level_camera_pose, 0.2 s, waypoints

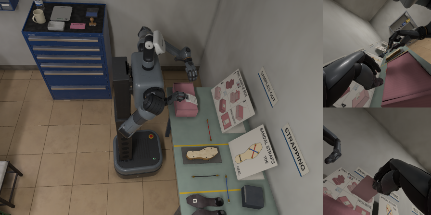R 300 1363 1051, 98 21 6, 21 -98 1, 0, tips 17 40 122, 24 54 124, 6 54 123, -14 42 56. L 352 1377 1243, 18 83 -52, -26 55 79, 18, tips 17 -30 124, 25 -64 124, 6 -64 125, -14 -64 121. Base. Camera 1543, 7 82 57, 100 -9 0
R575841513598521506521402501000t500500500i500500500m500500500r500500500 L588844561518583448474555579018t500500500i500500500m500500500r500500500 B500500500

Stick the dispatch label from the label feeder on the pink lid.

R570843525598518506518402501000t500502499i500497499m500499499 Lm500499499
